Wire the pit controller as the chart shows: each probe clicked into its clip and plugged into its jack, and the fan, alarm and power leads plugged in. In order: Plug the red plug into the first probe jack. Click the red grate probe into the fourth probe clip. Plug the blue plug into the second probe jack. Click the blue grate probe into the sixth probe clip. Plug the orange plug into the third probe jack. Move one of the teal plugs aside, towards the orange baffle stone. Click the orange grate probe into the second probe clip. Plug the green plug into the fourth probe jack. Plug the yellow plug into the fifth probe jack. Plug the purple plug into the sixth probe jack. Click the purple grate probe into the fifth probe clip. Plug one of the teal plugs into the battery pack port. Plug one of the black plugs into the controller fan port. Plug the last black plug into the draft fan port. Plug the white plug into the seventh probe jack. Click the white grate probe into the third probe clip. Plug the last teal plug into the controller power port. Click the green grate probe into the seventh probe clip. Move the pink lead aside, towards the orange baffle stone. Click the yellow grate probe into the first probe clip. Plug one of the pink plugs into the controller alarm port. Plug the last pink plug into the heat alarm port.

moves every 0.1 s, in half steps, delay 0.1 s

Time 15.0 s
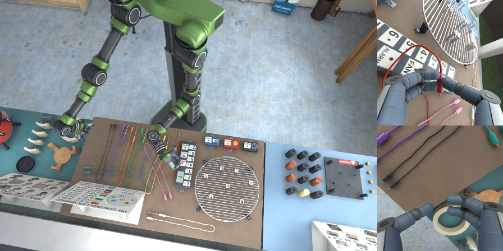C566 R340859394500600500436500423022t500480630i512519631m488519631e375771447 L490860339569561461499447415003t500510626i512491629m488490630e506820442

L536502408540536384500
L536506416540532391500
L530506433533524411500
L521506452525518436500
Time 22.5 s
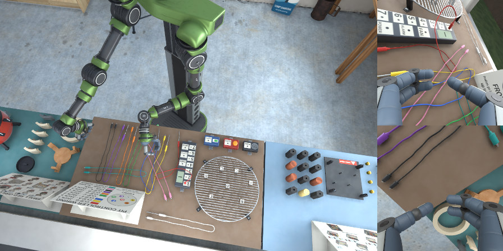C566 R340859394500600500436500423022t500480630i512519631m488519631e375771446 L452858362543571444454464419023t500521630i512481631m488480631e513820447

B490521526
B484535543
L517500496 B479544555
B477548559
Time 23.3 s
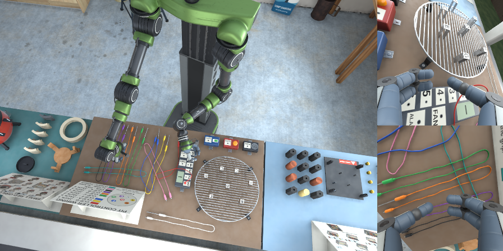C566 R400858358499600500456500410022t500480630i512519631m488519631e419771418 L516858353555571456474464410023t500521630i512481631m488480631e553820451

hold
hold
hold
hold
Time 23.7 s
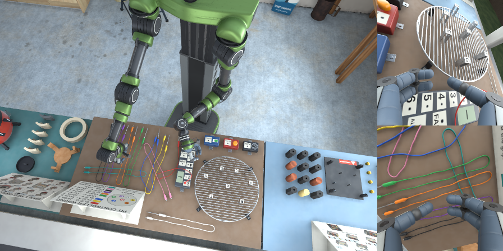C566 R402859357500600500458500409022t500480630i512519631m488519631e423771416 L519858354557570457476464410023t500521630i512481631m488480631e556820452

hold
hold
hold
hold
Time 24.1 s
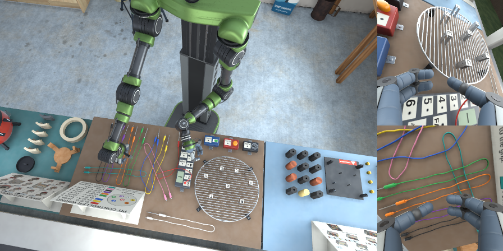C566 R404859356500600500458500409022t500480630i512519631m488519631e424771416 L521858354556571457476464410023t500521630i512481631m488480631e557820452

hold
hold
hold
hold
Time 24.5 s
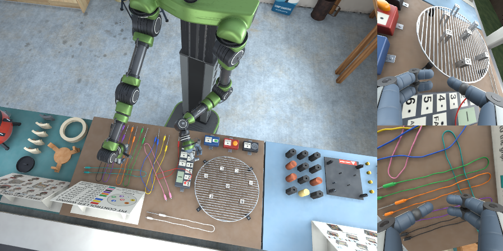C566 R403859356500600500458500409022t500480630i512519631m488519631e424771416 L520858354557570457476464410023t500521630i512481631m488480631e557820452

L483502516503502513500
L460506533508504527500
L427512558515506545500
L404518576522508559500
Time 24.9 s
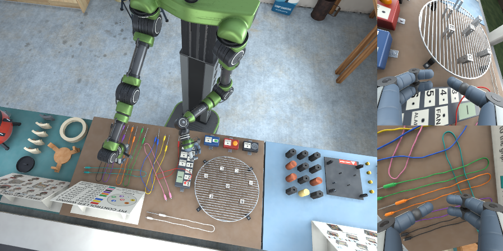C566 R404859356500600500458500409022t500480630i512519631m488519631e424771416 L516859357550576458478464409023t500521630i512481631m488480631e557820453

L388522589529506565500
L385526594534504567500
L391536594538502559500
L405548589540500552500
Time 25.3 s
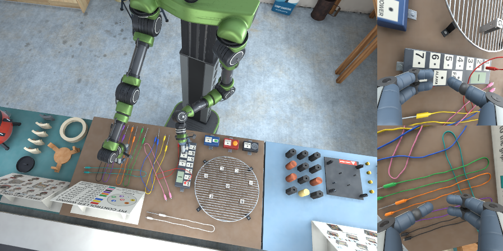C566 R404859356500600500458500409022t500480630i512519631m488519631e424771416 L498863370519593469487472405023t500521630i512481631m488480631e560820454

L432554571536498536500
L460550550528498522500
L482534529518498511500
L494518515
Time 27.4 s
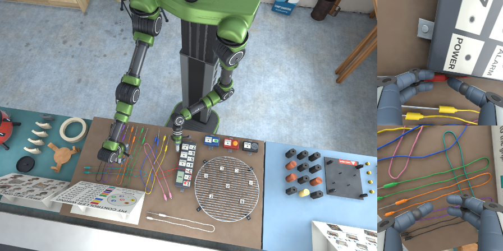C566 R404859357500600500458500409022t500480630i512519631m488519631e424771416 L485884383500599489497489401022t500521630i512482629m488481630e559820452

L464504513i500497504
L459504514
L459504516i500495504
L463498515t500499499i500495504
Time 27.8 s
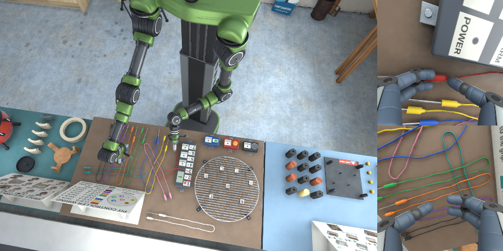C566 R404859356500600500458500409022t500480630i512519631m488519631e424771416 L480884384500599489497489401022t500521630i512483629m488481631e556820450

L470492513t500498499
L481480510i500494504
L490470506t500499500
L497460503t500501500i500498501
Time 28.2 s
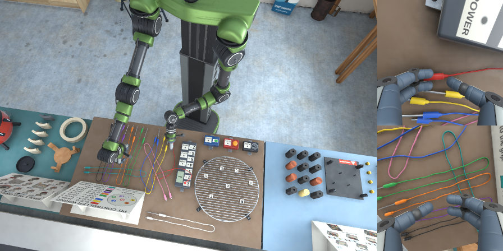C566 R403859356500600500458500409022t500480630i512519631m488519631e424771416 L475883386500599490497490401023t500520629i512479633m488480631e553821448

L500458502i500502498
L501464502i500503498
L502470500
hold
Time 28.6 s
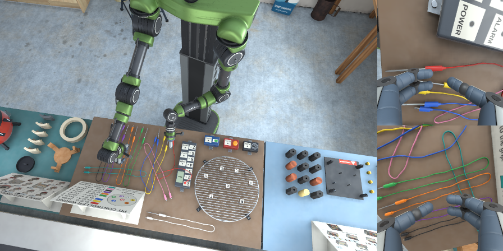C566 R404859356500600500458500409022t500480630i512519631m488519631e424771416 L475877386500599489497489401023t500521629i512480631m488480631e553821448

hold
hold
hold
L498494501502486515500
L491492502507470531500
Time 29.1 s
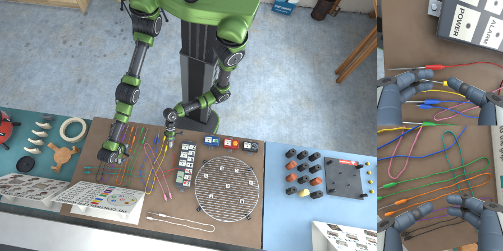C566 R404859356500600500458500409022t500480630i512519631m488519631e424771416 L475875386500599489497489401023t500521629i512480631m488480631e553821448

L484486504513446553500
L478482507519426569500
L471478509525414581500
L468474510528406584500
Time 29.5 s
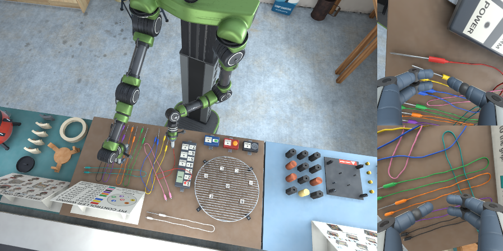C566 R404859356500600500458500409022t500480630i512519631m488519631e424771416 L473874386483598492517495402023t500521629i512480631m488480631e556820450

L468474510532404583500
L468474510535402581500
L471476509538400578500
L475480508541398574500
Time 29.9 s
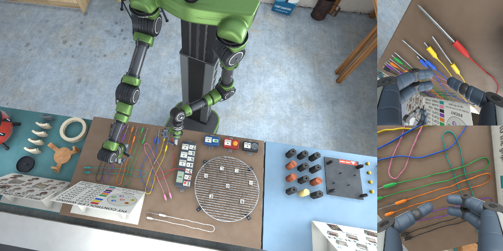C566 R404859356500600500458500409022t500480630i512519631m488519631e424771416 L467870387445583487559527424023t500521629i512480631m488480631e561820454

L482482508544398569500
L486486505547396566500
L495490503550396562500
L500494502553394559500
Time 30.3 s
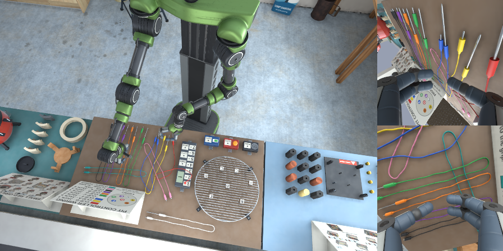C566 R404859356500600500458500409022t500480630i512519631m488519631e424771416 L462866388428559463568571480023t500521629i512480631m488480631e565819455

L506498501554394555500
L510502502555392551500
L514506503558392548500
L518510503559390544500
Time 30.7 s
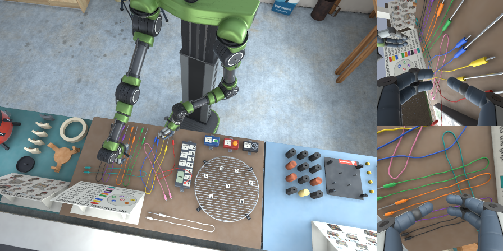C566 R404859356500600500458500409022t500480630i512519631m488519631e424771416 L462865387440551438537586536023t500521629i512480631m488480631e566819455

L519512505562390541500
L521514507562390539500
L522514510563390535500
L524514510564390533500
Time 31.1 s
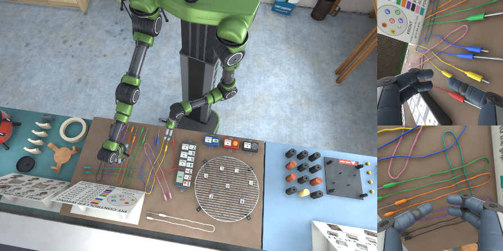C566 R404859356500600500458500409022t500480630i512519631m488519631e424771416 L466867387469563429483570569023t500521629i512480631m488480631e564820454

L524516512567390530500
L524516510567390528500
L522516510568390526500
L523514506567390521500
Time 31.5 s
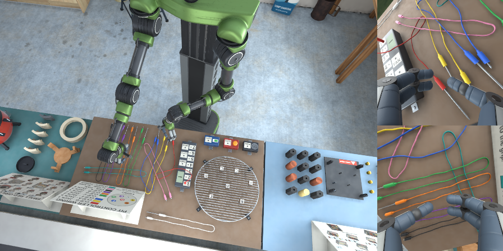C566 R404859356500600500458500409022t500480630i512519631m488519631e424771416 L470870389496583445431538561023t500521629i512480631m488480631e559820452

L524514504567392519500
L523510500564398516500
L519508499552418513500
L515506500537440509500
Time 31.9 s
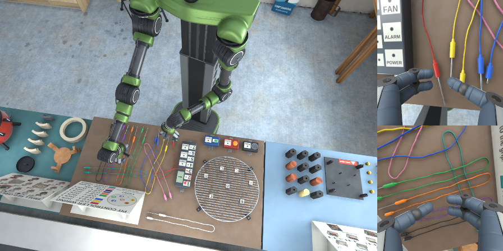C566 R404859356500600500458500409022t500480630i512519631m488519631e424771416 L474873390508598482402512518023t500521629i512480631m488480631e555820450

L508502500521464505500
hold
hold
hold
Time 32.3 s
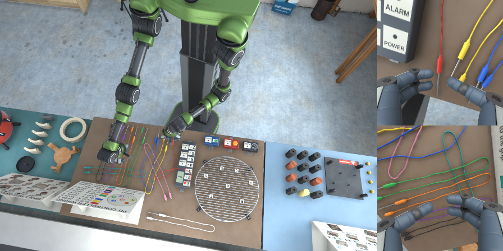C566 R404859356500600500458500409022t500480630i512519631m488519631e424771416 L476874391506600500400506493023t500521629i512480631m488480631e554820450

hold
L502506500
L501514502
L501526502499500498500
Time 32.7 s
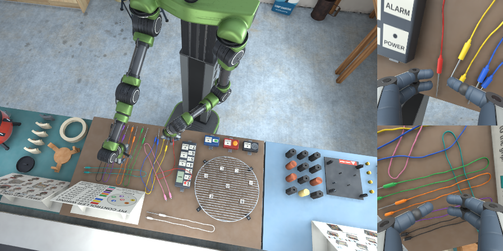C566 R404859356500600500458500409022t500480630i512519631m488519631e424771416 L476874391506600501400506492023t500521629i512480631m488480631e554820450

L501536502
L501540502
L501542502500502500500
L501538502
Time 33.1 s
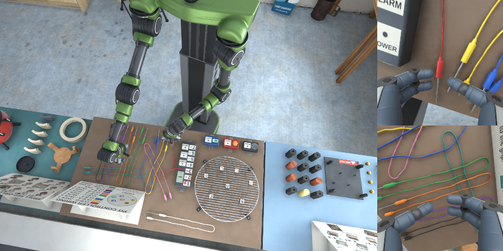C566 R404859356500600500458500409022t500480630i512519631m488519631e424771416 L476880391508600500401508492023t500521629i512480631m488480631e554820449

L502532500
L502526500
L501520502
L503514503
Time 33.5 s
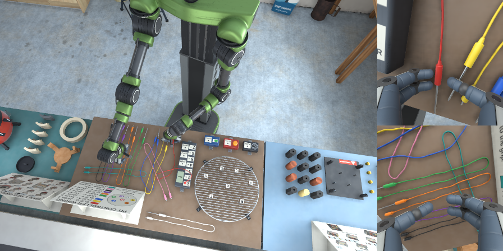C566 R404859356500600500458500409022t500480630i512519631m488519631e424771416 L476885391507600500400507493023t500520629i512480631m488480631e554820449

hold
L505510503t500501502
Lt500502503
hold
Lt500503504
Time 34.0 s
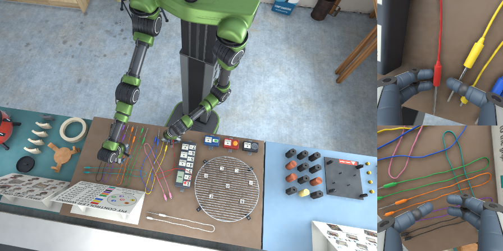C566 R404859357500600500458500409022t500480630i512519631m488519631e424771416 L475886391506600500400506493021t500519627i512480631m488480631e554820449

hold
Lt500504505
L507512504t500498503i500506500m500505500
L507514504t500497502
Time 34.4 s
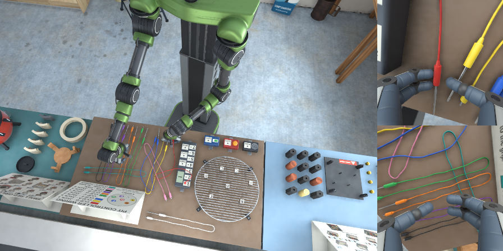C566 R404859357500600500458500409022t500480630i512519631m488519631e424771416 L475885391506600500400506493021t500519628i512480631m488480631e554820449

L507516504t500496501m500505499
Lt500496501i500500499m500505499
Lm500505500
Lt500498502m500505500
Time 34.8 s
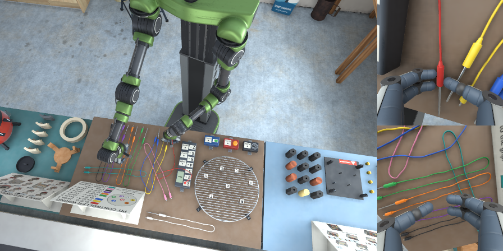C566 R403859357500600500458500409022t500480630i512519631m488519631e424771416 L475886390506600500400506493011t500514627i512486631m488486630e553820449

Lt500503502i500501500m500499500
Lt500498500i500504498m500503498
Lt500494497i500508496m500506496
Lt500490495i500510495m500509495
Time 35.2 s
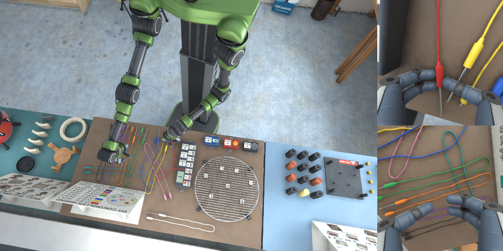C566 R404859357500600500458500409022t500480630i512519631m488519631e424771416 L475886390506600500400506493009t500513627i512485630m488488630e553821449

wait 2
Li500508497
hold
L505504503
L505482503
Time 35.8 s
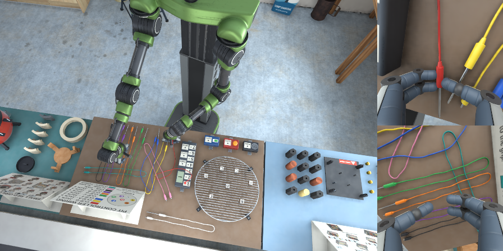C566 R404859356500600500458500409022t500480630i512519631m488519631e424771416 L475886390507600500400507493005t500511625i512487629m488489629e553821449

L504456501496504499500
L510422494480526497500
L519404488461552490500
L535402478447576482500i500509496m500509496
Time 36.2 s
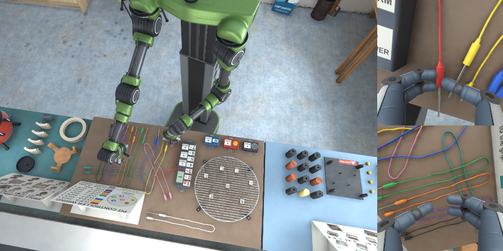C566 R404859356500600500458500409022t500480630i512519631m488519631e424771416 L476881390508600497400507496005t500510626i512487630m488489629e554821450

L547410469438590476500
L561422456436598467500
L572434444438602459500
L583444433443602450500
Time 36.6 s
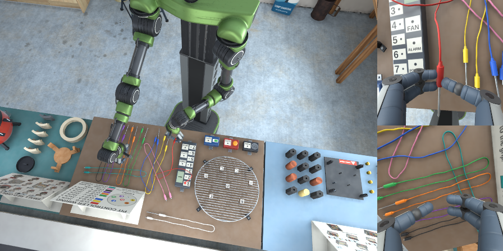C566 R404859356500600500458500409022t500480630i512519631m488519631e424771416 L483866385509592462410524536005t500511626i512488630m488489630e560820454

L592456424449602441500
L601466419459602436500
L609474414466602431500
L617478412477604428500
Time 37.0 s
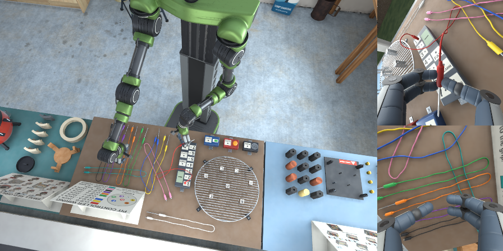C566 R404859356500600500458500409022t500480630i512519631m488519631e424771416 L497858372503574433453561564005t500511626i512488630m488489630e564819460

L623482414487604429500
L631484418499604430500
L634482421509602432500t500491496i500509495m500510495
L638480428519602435500
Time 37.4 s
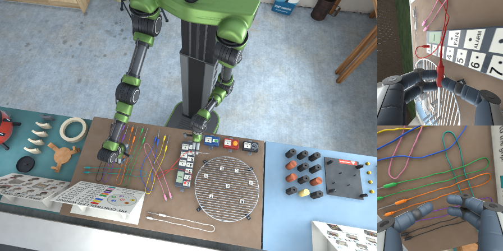C566 R404859356500600500458500409022t500480630i512519631m488519631e424771416 L516854358488568428520573566005t500511626i512488630m488489630e559819461

L643480435529600437500
L645484442538600442500
L645488449549600445500
L638500453560598451500
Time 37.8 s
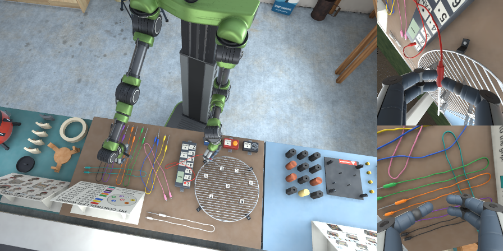C566 R404859356500600500458500409022t500480630i512519631m488519631e424771416 L537852347477583449574549545005t500511627i512488630m488489630e553820450

L628512459571596458500
L608528464577586466500
L587540473581576475500
L558548482564548483500
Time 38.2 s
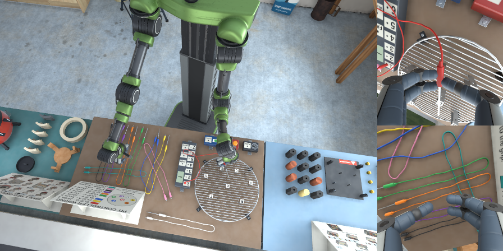C566 R404859356500600500458500409022t500480630i512519631m488519631e424771416 L558854341482598494598519509005t500511627i512488630m488489630e552818427

L534550490540518488500
L513538497517500492500
hold
hold
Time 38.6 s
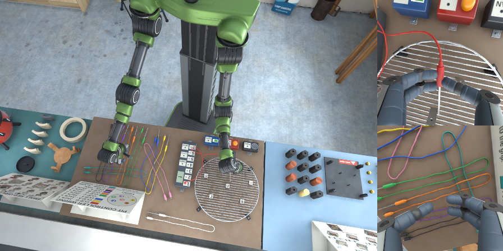C566 R404859356500600500458500409022t500480630i512519631m488519631e424771416 L566862340491596525599511495005t500511627i512488630m488489630e553814413

hold
hold
hold
hold
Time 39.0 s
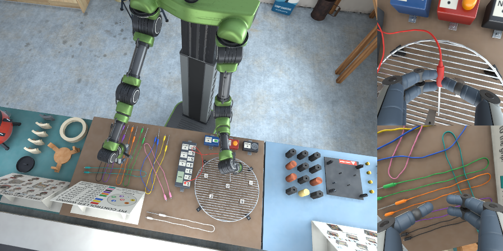C566 R404859356500600500458500409022t500480630i512519631m488519631e424771416 L566863340491596525599510496005t500511627i512488630m488489630e553814413

hold
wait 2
L498498501498504501500
L498498500497510503500
L496498499495516505500
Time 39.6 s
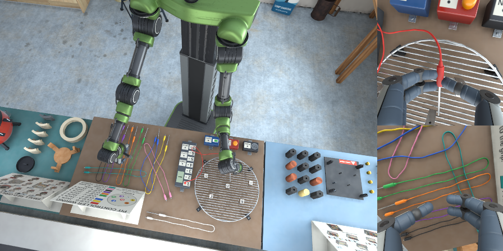C566 R404859356500600500458500409022t500480630i512519631m488519631e424771416 L566863339491597525599510496005t500511627i512488630m488489630e553814413

L497496497495522505500
L496498499495520505500
L498498500497516503500
L498498500498510501500
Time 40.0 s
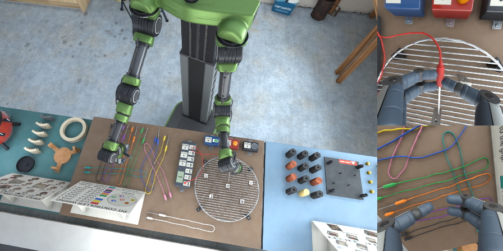C566 R404859356500600500458500409022t500480630i512519631m488519631e424771416 L565863339491597523598512485005t500511627i512488630m488489630e552814415

L500498502
hold
hold
L500496500498500501500
L500494498
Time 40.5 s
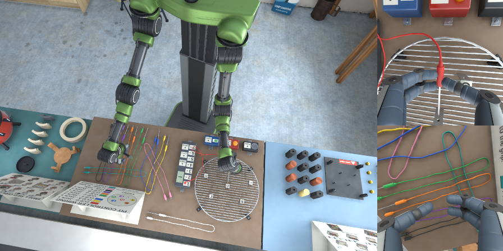C566 R404859356500600500458500409022t500480630i512519631m488519631e424771416 L565863338491597523597513481005t500511627i512488630m488489630e552815416

L500494494496500501500
L498496491
L498500491
L498504491498500501500
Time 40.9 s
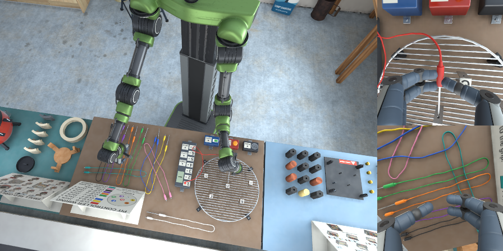C566 R404859356500600500458500409022t500480630i512519631m488519631e424771416 L565863338491597521597513481005t500511627i512488630m488489630e552815415

L498506493
L499504496
L499500496498500500500
L499498496t500490494m500510494
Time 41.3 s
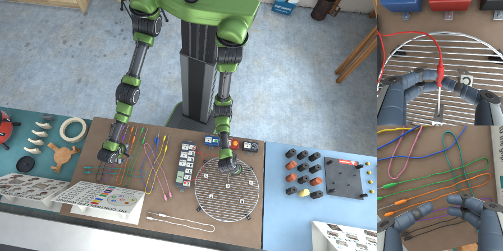C566 R404859356500600500458500409022t500480630i512519631m488519631e424771416 L565864336490597520597514481005t500511627i512488630m488489630e553814414

L499496498498500500500
hold
hold
hold
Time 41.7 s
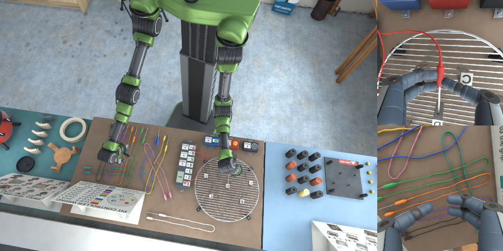C566 R404859356500600500458500409022t500480630i512519631m488519631e424771416 L565863335491598519597513481005t500511627i512488630m488489630e552814414

L499500498498500500500
L498502491496500501500
L497502487495500505500
L497504487493498511500
L499506489492498516500
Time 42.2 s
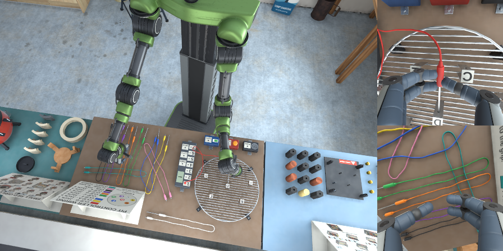C566 R404859356500600500458500409022t500480630i512519631m488519631e424771416 L564864333489598518597514480005t500511627i512488630m488489630e552814414

L500508494490498522500
L499508496489498526500
L500508498488498530500
L500508498490498530500
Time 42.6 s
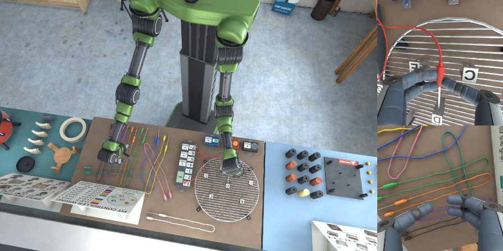C566 R404859356500600500458500409022t500480630i512519631m488519631e424771416 L564865332479597513595523481005t500511627i512488630m488489630e554814414

L500508498493498527500
L499506498494498523500
L499504498496498517500
L499502496495500511500
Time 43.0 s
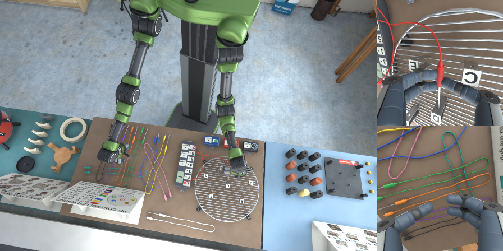C566 R404859356500600500458500409022t500480630i512519631m488519631e424771416 L564867331463593508590538480005t500511627i512488630m488489630e556815415

L498500493
L497500489496500499500
L495498486498500493500
L496498484497500487500
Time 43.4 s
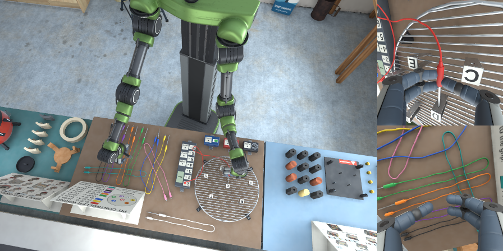C566 R404859356500600500458500409022t500480630i512519631m488519631e424771416 L563867329461592506589540480005t500511627i512488630m488489630e557814415

L496498483497500481500
L495496478494500476500
L494496476493500471500
L492496475495500472500
